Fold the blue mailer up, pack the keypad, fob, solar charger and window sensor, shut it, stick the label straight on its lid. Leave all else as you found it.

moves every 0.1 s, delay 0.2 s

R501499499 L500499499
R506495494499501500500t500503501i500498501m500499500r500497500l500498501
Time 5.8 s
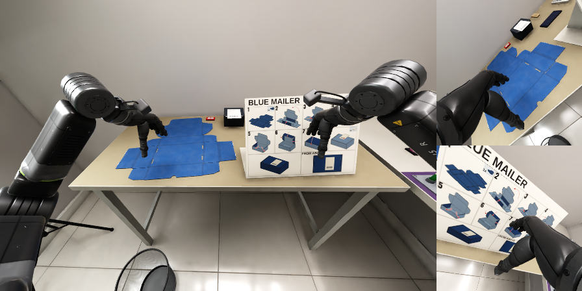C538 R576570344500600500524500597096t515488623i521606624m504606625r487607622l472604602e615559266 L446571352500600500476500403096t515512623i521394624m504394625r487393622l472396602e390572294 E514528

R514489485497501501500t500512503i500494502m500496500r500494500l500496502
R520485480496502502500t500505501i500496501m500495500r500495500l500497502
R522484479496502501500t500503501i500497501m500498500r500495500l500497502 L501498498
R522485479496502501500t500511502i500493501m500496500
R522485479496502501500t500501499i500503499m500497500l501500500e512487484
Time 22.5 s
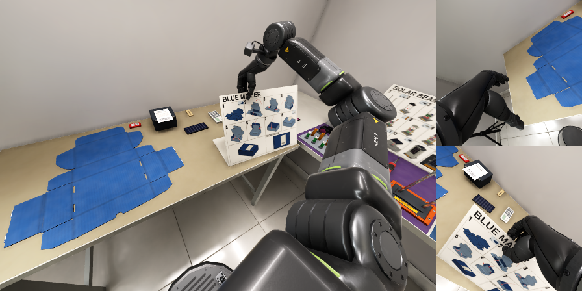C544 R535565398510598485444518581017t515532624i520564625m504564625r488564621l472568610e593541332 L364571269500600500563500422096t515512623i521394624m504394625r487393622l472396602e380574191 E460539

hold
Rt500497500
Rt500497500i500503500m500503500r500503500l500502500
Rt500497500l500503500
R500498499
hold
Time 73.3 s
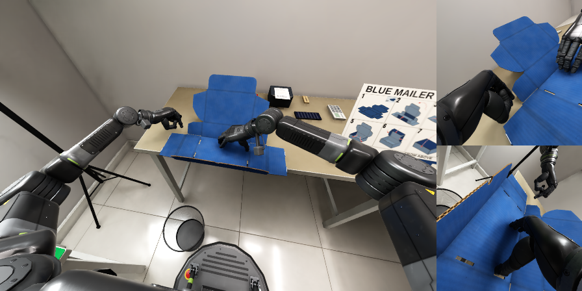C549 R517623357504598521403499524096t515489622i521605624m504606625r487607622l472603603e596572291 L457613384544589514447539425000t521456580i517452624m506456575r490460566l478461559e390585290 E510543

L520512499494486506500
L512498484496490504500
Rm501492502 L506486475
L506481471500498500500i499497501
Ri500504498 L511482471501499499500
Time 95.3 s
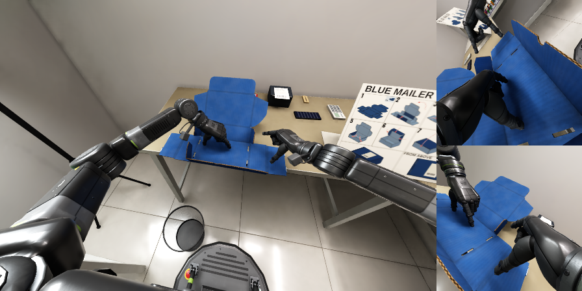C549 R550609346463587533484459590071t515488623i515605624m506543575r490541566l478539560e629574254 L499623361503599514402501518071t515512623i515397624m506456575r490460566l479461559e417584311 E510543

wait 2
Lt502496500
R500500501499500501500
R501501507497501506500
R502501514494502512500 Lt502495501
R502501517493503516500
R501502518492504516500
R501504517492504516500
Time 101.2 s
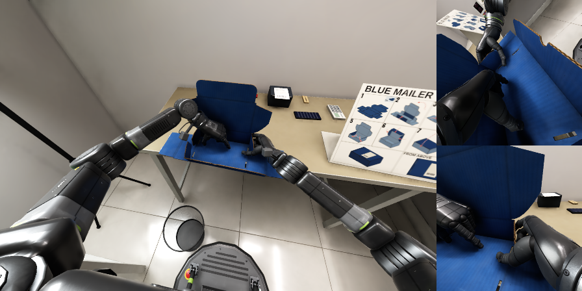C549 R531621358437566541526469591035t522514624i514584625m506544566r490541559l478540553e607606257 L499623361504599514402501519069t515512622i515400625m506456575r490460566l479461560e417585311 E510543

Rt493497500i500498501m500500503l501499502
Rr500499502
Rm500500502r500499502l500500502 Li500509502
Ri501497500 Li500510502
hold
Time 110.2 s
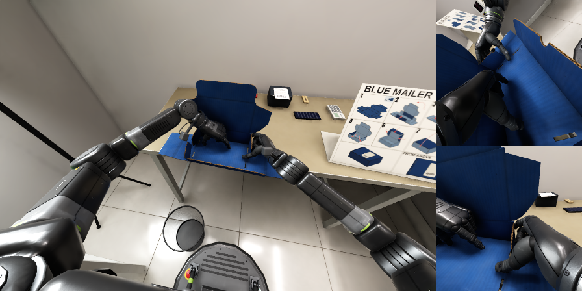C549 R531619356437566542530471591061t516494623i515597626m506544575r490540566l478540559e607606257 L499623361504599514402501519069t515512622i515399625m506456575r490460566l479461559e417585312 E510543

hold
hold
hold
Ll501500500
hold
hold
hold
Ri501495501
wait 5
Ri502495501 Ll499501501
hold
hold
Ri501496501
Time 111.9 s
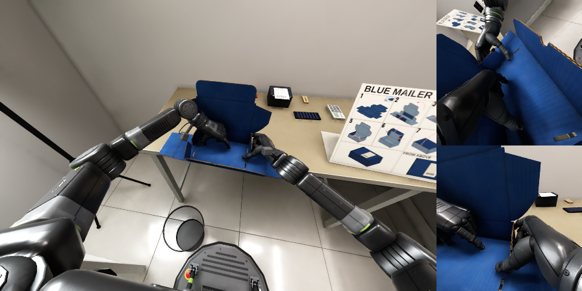C549 R531619356437566542530471591061t516494623i515596626m506544575r490540566l478540559e607606257 L499623361504599515402501519069t515512622i515399625m506456575r490460566l479461560e417585312 E510543

hold
hold
Ll500499500
Ri500495501
hold
Ll500499500
hold
Ll501500500
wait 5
Ri501495501
hold
Ll499500500
hold
hold
hold
Ri501496501
hold
hold
hold
Ll500500501
hold
Ll501500501
hold
hold
hold
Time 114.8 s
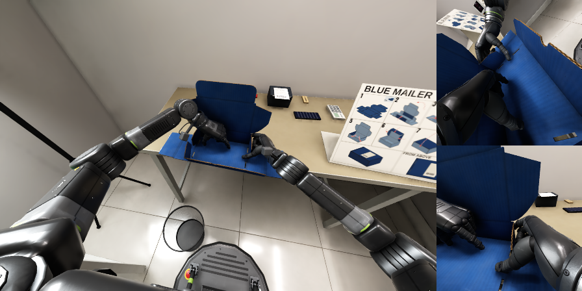C549 R531619356437566542530471591061t516494623i515596626m506544575r490540566l478540559e607606257 L499623361504599515402501518069t515511622i515399625m506456575r490460566l479461560e417585312 E510543

hold
hold
Ll499500500
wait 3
Ri500496501 Li501509502
hold
hold
Ri501496501 Ll501499500
hold
Rt494506502
R495510501t498510502i500496501m500500499
R495509501t498512502i500494501r500500499
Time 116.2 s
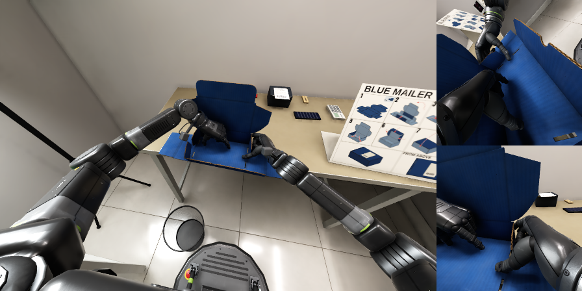C549 R531619356437566542530471591062t516494623i515597626m506544575r490540566l478540559e607606257 L499623361504599515402501519069t515511622i515399625m506456575r490460566l479460560e417585312 E510543

R496508501t497507501i500496501 Ll500501500
R496505501t496497500i501500500r499500500
Rt496491499i501504499m500500501r500500501
R497505500t496490498i501504499r500500501
Rt495488497
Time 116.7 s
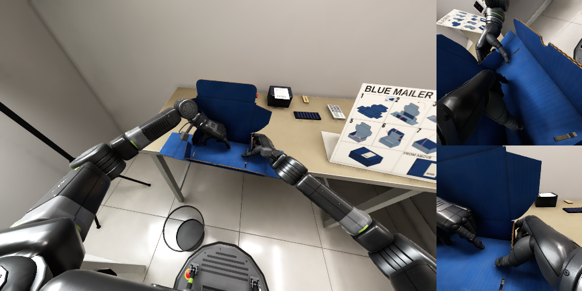C549 R531619356438566543531470590055t519501626i514599626m506544574r490540565l478540559e606607256 L499623361504599514402501519069t516511622i516399625m506456575r490460566l479461560e417585311 E510543

R497506499t494487496i501502500
Rt493486496
Rt492486495i501499500
Rt491486495i501497501
Rt490486495 Li499509502
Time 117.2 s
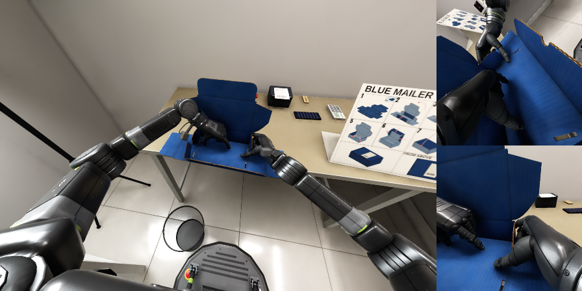C549 R531619357438565543531469590062t520497625i515605624m506544575r490540566l478540559e606608256 L499623361504599514402501518069t516511622i516399625m506456575r490460566l479461560e417585311 E510543

Rt489487495i501498501
Rt488488495
Rt487490496
Rt488492496
Rt487493497i501497501
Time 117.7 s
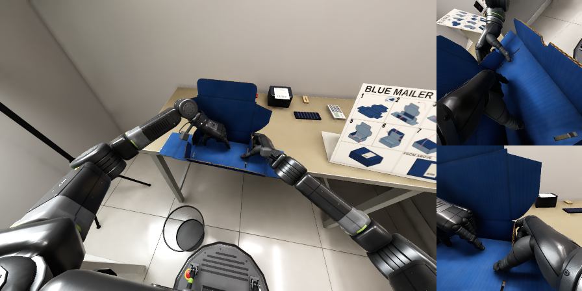C549 R531619357438565543531470590066t520493624i515603624m506544575r490540566l478540559e606608256 L499623361504599514402501519068t516511622i516399625m506456575r490460566l479461560e417585311 E510543

Rt487494497
Rt486494497i501497501
Rt486495497i502497501
Rt486495496i502496501
Rt485496497
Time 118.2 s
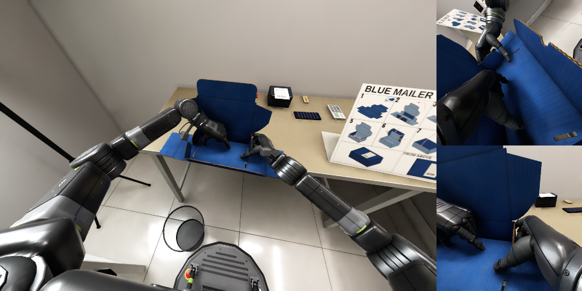C549 R531619357438565544532470590065t519493624i515602625m506544575r490540566l478540559e606608256 L499623361504599514402501519068t516511622i516399625m506456575r490460566l479461560e417585311 E510543

Rt487497497i501496501
Rt487498498i501495501
Rt493499499i501494502 Ll499500500
Rt490500499i501494502
Rt495501500i501493502
Rt494502500 Li499510502
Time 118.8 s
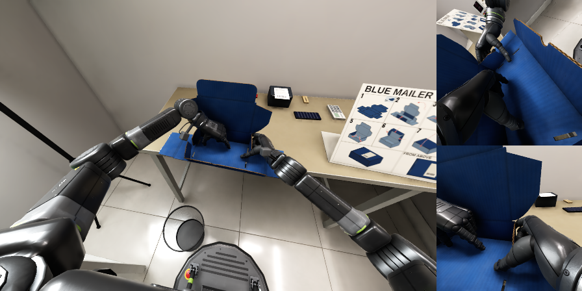C549 R531619357438565543532470590063t519494624i515600625m506544575r490540566l478540559e606608256 L499623361504599514402501519068t516511622i515399625m506456575r490460566l479461560e417585311 E510543

Rt492503500i501492502
Ll500499501
hold
Ri501492502
Rt491502500 Ll501500500
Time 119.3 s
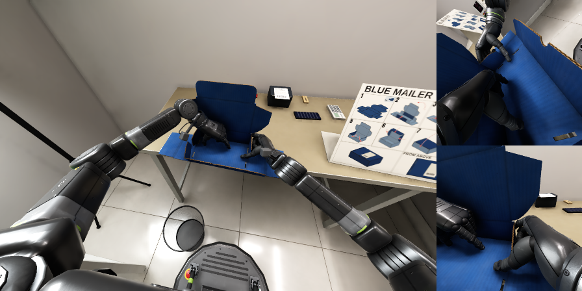C549 R531619357438565543531470590062t520494624i515599626m506544575r490540566l478540559e606608256 L499623361504599514402501519068t515511622i515399625m506456575r490460566l478461559e417585311 E510543

Li500509502
hold
Rt491503500 Li501509502
Rt490503500 L497502501499499502500
Ri500492501 L496490499499500501500
L492476497499500500500
Rt489503500i500495501 L489465496499499498500t498503501i501497500l500500501
L483462496497497494500t497504500i500489497
L475460497496494491500t497503500i500488497l500501500
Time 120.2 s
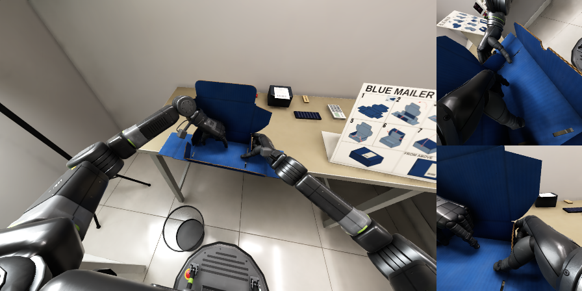C549 R531619356438565543531470590061t519493624i515595626m506544575r490540566l478540559e606607255 L497618359503599514402501520062t519509623i515408627m506456575r490460566l479461560e415583311 E510543

Ri501495501 L466468496495491489500l500500499
Rt488503500 L460484495495489487500e460500473
L456498494496489486500e458503465
L455504493496489486500
Rt488503499 L455505493496488486500i500499500
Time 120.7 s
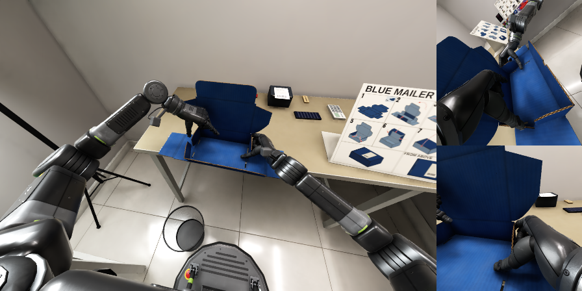C549 R531619356438565543531470590061t519494624i515596626m506544575r490540566l478540559e606607256 L483602357519598509402518506072t516512623i515395624m506456575r490460566l479461559e400579303 E510543

L456505493496488486500
Rt488503499 L457505493497488486500
Rt487503499i501495501 L460506492497489487500t500497501i500502501
Ri502495501 L468508492497488490500
Ri502494501 L479512492499485494500t500496501i500501500e480485469
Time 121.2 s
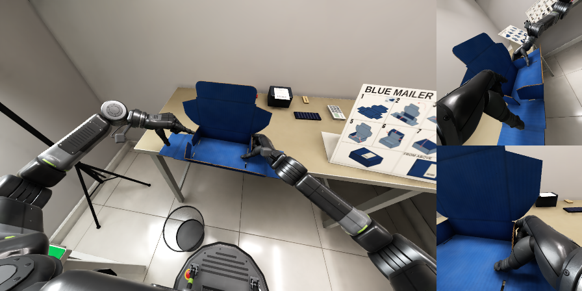C549 R531620356438565543531470590061t518494624i515596626m506544575r490540566l478540559e606607256 L460604354542590510412544483072t515512623i515396624m506456575r490460566l479461559e381580282 E510543

Rt487504500 L487514492500484496500t500496501i500503501e482481472
Rt486504500 L490514492500484496500t500493502i500510502m500500499r500500499
Ri502494502 L490513493500484496500t500497500i500505500r500499500
L490514493500484497500t500492502i500508502e493492479
Rt486503499i502492502 L491514492501485496500t500481502i500516502m501500497r500499498l500500498e496505475
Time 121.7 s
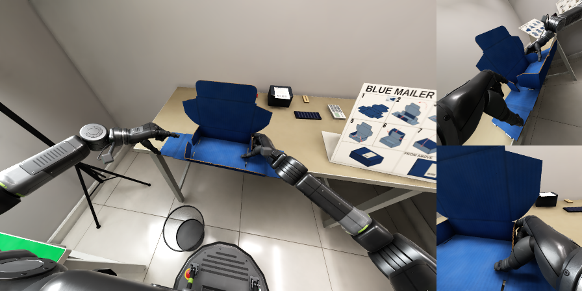C549 R531619356437565543531471590060t518494624i515595626m506544575r490540566l478540559e606607256 L448609350550584521426554460063t515506625i515401626m506456575r490460566l479461559e371572265 E510543

Rt485504499 L492515490503486495500t499499499i499500499m500501500r500500501l500500501e500519470
L492516485506488494500r500501501l500500501e507539458
Rt484504499i501493501 L493517479509490492500t500510498i500490498m500500502e520560444
L493518475511490490500t501487500i501514500m500500499r500500498l501500499e534567437
L494518474512491490500t500501500i500499500m500500501r500499500l501500500e546564439
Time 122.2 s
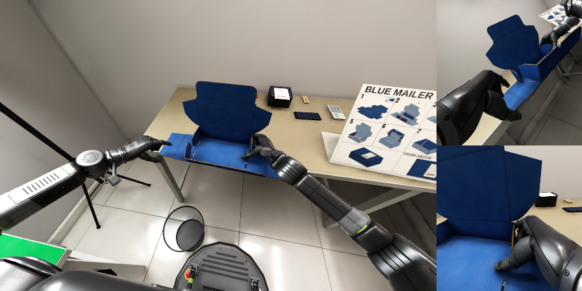C549 R531619357438565543531471590061t518494624i515596626m506544575r490540566l478540559e606608256 L444616347549579536442561445046t515495626i515412627m506457573r490459565l478461559e370579249 E510543

Rt484504498 L496520479513492490500t500503499r500500501e556558450
L498525488514492491500m500500501r500500501
Rt483504499 L500530496514492491500
Rt483504499i502493502 L501534502514492491500
L502532507513493493500
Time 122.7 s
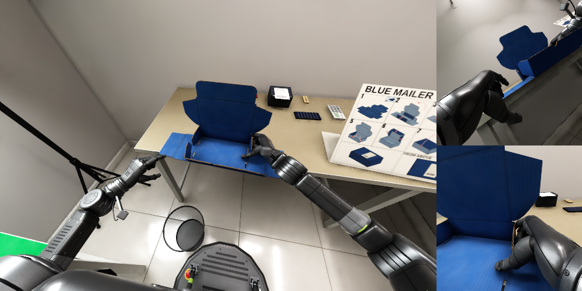C549 R531619357437565543531471590060t517495624i515596626m506544575r490540566l478540559e606608256 L440627335553557563466582455055t515501625i515406626m506457575r490460566l479461560e396612221 E510543

Ri502492502 L504528510512494494500
L505518516508496496500
Rt483504498 L507507523503498498500
Rt482504498 L504494521499503501500
Ri502492501 L498482512495508504500e475494511
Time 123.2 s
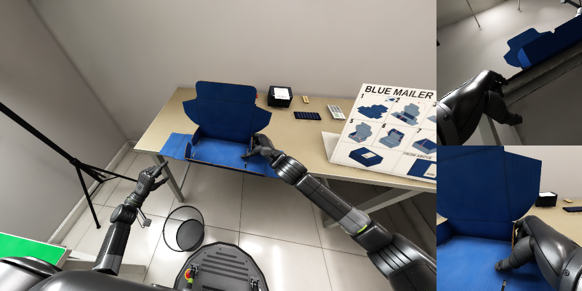C549 R531619357437565543532471590061t517494624i515597626m506544575r490540566l478540559e606608256 L441641340550533580482594472056t515502624i515405626m506457574r490460566l479461560e424628225 E510543

L494475506493512506500
Ri503494501 L495472504492514506500
Rt482504498 L497470506492515506500
Ri502493502 L500468508494515506500i500497499
Ri502491502 L506463508494515507500e455471526
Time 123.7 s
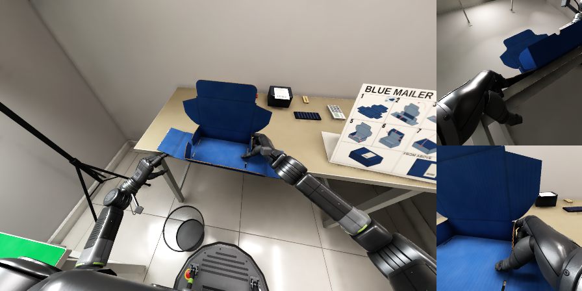C549 R531619357437565543532471590060t516495624i515595626m506544575r490540566l478540559e606607256 L441634346558541570473591469055t515502624i515406626m506457574r490460566l479461560e410624233 E510543

L515458503492513507500i500495499e455464523
Rt481504498 L525457499491510506500e462464520
Rt482504498 L535462498492507503500i500496499e473470520
L531474498495505501500
L516488499498502500500
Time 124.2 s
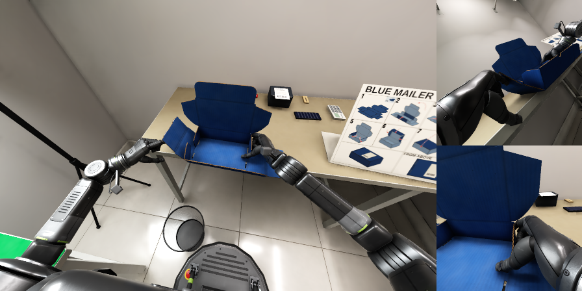C549 R531619356437565542531471591060t515495624i516595626m506544575r490540566l478540559e607607256 L447613347568559545452581466056t515502624i515405625m506457574r490460566l479461560e388608245 E510543

hold
Li500499500
hold
Ri501493501 L501499500
hold
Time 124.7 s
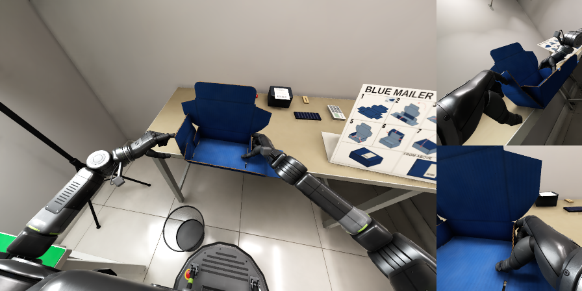C549 R531619356437565542531471591060t515495624i516595626m506544575r490540566l478540559e607607257 L455607346569561539450579464057t515502624i515403625m506457574r490460566l479461560e383603249 E510543

Li501500500
Rt483504498
Ri500494501
hold
hold
Li501501501
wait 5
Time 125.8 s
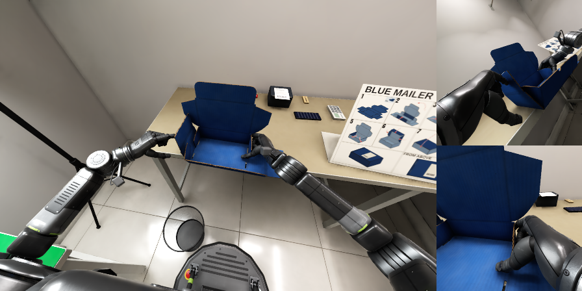C549 R531619356437565542531471591059t515495624i515594626m506544575r490540566l478540559e607607257 L455607346569561539451579464056t515502624i515405626m506457574r490460566l479461560e384603249 E510543

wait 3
Rt484504498 Li500501499
hold
hold
Rt484504499 Li500499500
hold
Ri502494501
Li501499500
Rt485503498 Li501498500
hold
Rt485503498
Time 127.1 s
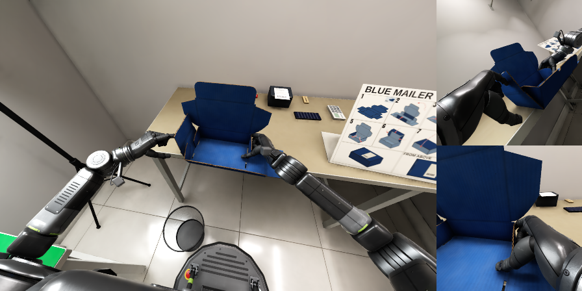C549 R531619356437565542531471591058t515495624i516593626m506544575r490540566l478540559e607607257 L455607346569561539451579464055t515502624i515406625m506457574r490460566l479461560e384603249 E510543

hold
Rt486503498i501494501
Rt486503499 Li500498500
Ri500494501
Rt486504499
hold
Rt486503499
hold
Rt487503499
hold
hold
hold
Rt487503499
hold
hold
Rt488503499
Ri501494501
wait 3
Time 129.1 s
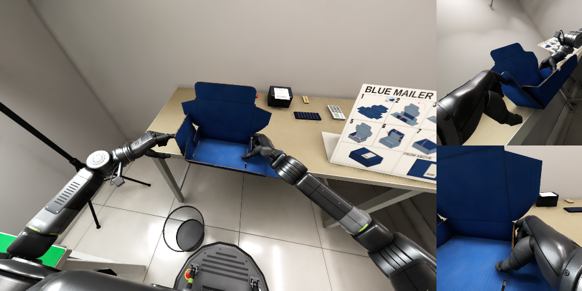C549 R531619356437566542530471591059t516495624i515594626m506544575r490540566l478540559e607607257 L455607346569561539451579464056t515502624i515405626m506457574r490460566l479461560e383603249 E510543

Le506507500
Rt489502499 Le514517499
Le521523498
Le525525499
Rt489503500 Li501499499e527524501
Le528523502
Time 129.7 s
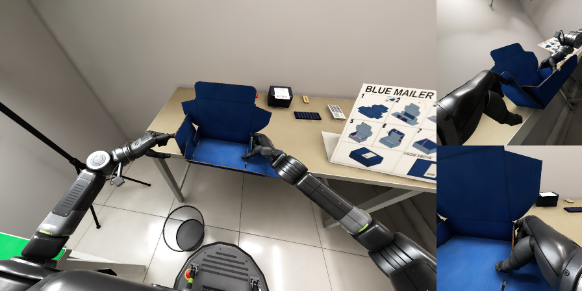C549 R531619356437566542530471591059t516495623i515594626m506544575r490540566l478540559e607607257 L455607346569561539451579464056t515502624i515404626m506457574r490460566l479461560e389609248 E510543

Ri501494501 Le521515503
Rt489502499
hold
hold
Li500500501
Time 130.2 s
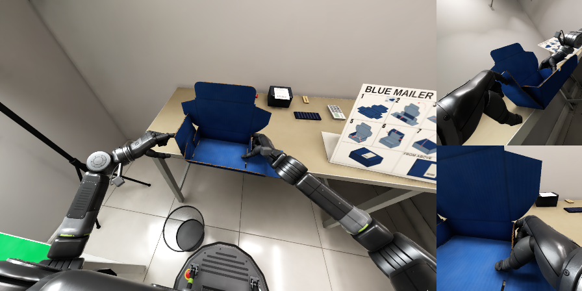C549 R531619356437566542530471591059t517495624i516593626m506544575r490540566l478540559e607607257 L455607346569561539451579464056t515502624i515404625m506457574r490460566l479461560e400618248 E510543

hold
Li500501501
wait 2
Rt489502499
hold
Rt489508501i501489502
Ri500490502
Rt488504501i500494502
Rt488503499i500496501 L501499500
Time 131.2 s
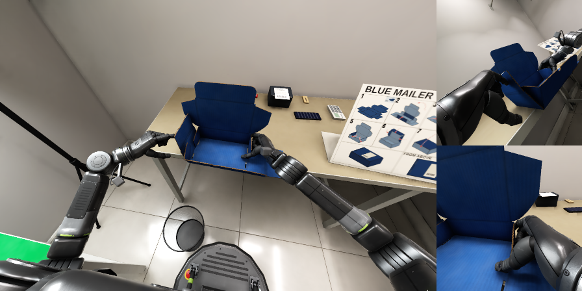C549 R531619356437566542530471591059t517495624i516593627m506544575r490540566l478540559e607607256 L455607346569561539450579464056t515502624i515405626m506457574r490460566l479461560e400618248 E510543

Rt489503499i501496501
Ri501496500
Ri501497500 L504498499499499502500i501499499
L513496493495493506500
Rt489502499 L522494487492488508500
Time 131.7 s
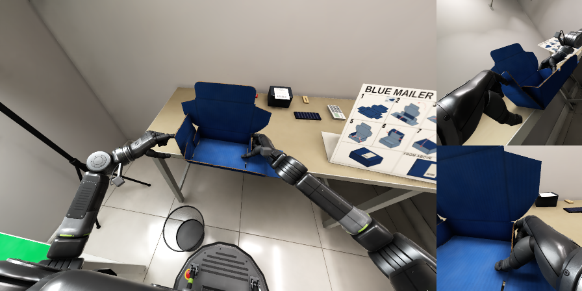C549 R531619356438566542531471591060t517495624i515596627m506544575r490540566l478540559e607607256 L455607346569561539451579464056t515502624i515405626m506457574r490460566l479461560e400618248 E510543

L526491484492487509500e479483491
L526491485493488508500
Rt490501499i501497501 L525493488494488506500
Ri500496501 L525496491494488504500
L523500495493489502500i502499501
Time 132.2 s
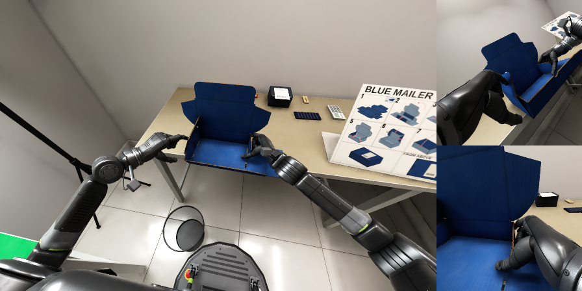C549 R531619356437566542530471591059t517496624i515596626m506544575r490540566l478540559e607607257 L466604340550575543450566444056t515502624i515405625m506457574r490460566l479461560e392612245 E510543

Rt489504501i500492502 L521504499493491500500
Rt490500499i500497501 L518506508493496503500i502500501
L515507516492501506500
Ri501497500 L511508518491503508500
Rt490500499i501497500 L509508516490503508500
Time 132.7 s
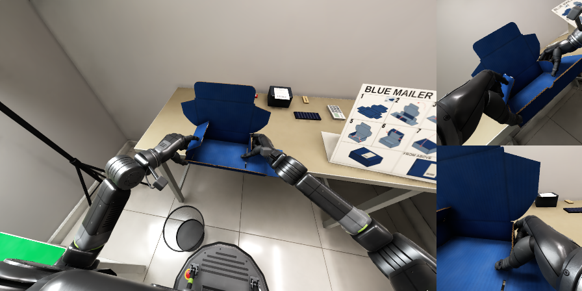C549 R531619357438566543530470591060t517496624i515597626m506544575r490540566l478540559e606607257 L476605340540582540456556430057t515502624i516404625m506457574r490460566l479461560e406622250 E510543

Ri501498500 L507506513490501507500i500502500
L505505510491500507500t500498501
L504505508491500506500t499497501
Rt490504501i500494502 L503505507492500505500i499501500
Rt490499499i500498501 L502505506493499504500t499496501i499500500
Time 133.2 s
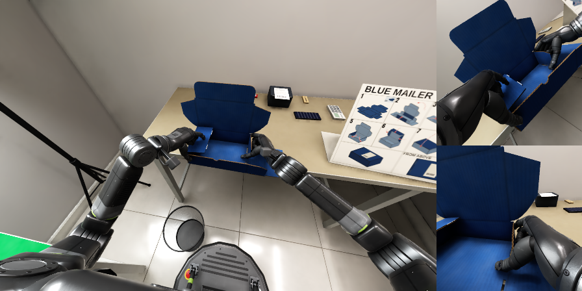C549 R531619356437566542530470591059t517496624i516596626m506544575r490540566l478540559e606607257 L479608345529592524448537423058t516504624i516405626m506457574r490460566l479461560e409619268 E510543

Rt490498498i501500500 L501504504495499503500t499496501
L501503503497499502500t499495500
Ri501500499 Lt499498500i499501500
Rt490499499i500501500 Lt500495501i500505501m500500499r500500499l500500499
Lt500490502i500510501m500500497r500500497l500500497
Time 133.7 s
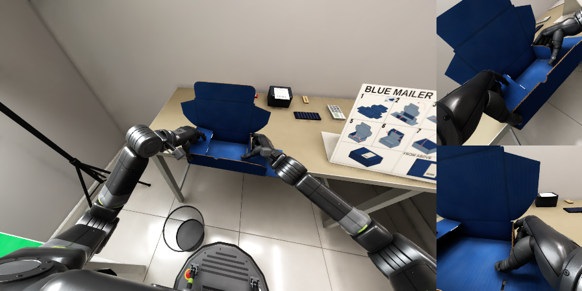C549 R531619356438565543530470590060t517495623i516597626m506544575r490540566l478540559e606607256 L479610347524596515447526419057t515503624i516406626m506457574r490460566l479461560e411617276 E510543

Ri500499500 Lt500492502i500508501
Lt500490501i500508500m500500497r500500497l501500497
L500501501i500506500m500500497r500500497l501499498
Rt489499499 Lt500490501m500500497l501499498
Ri500499501 Lt500493501i500502501m500500497r500500497l500500498
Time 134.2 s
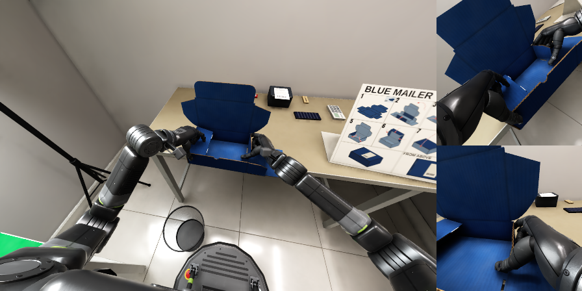C549 R531619356438565543530470590060t517496624i516597625m506544575r490540566l478540559e606607256 L479610347524596515448526419054t515502625i516411626m506457571r490460563l479461557e411617276 E510543

Ri500498501 Lt500496500i500499500m500500497l500500498
Ri500497501 Lt499497500i499497500m500500497r500499498
Lt499498500m500499499
Lt499498501i499497500m500499501r500499500l500500501
Lt500499500i500498499m500500502r499499502l500500502
Rt488499499 Lt500497501i500499500m500500503
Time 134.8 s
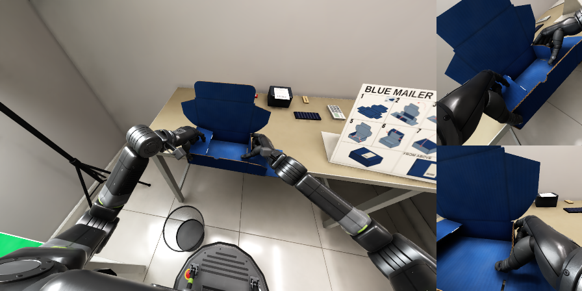C549 R531619356438565543530470590060t517495624i515597626m506544575r490540566l478540559e606607256 L479610347524596515448526419054t516503624i515411626m506456566r490459559l479460553e411617276 E510543

Lt499492501i500505500m500500501
Lt499491501m500500498r500500498l500499498
Rt488499498 Lr500499497
Lt499493501i500503501m500500497
Lt499496500i500501500r500499498l501500499
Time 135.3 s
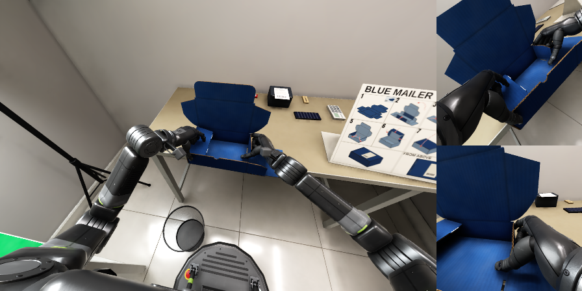C549 R531619356438565543531470590060t517495624i515597626m506544575r490540566l478540559e606607256 L479610347524596516448526419054t516502625i515411626m506456568r490459561l478460555e411617276 E510543

Lt499497500i500499500r500500499
Rt488500499 Lt499495501i500501500m500500501r500501501l501500501
Ri501499500 Lt499496501i500499500l500500501
Lt499497501i500499500
Lm500500502r500500501l500501501
Lt499495501i500501500
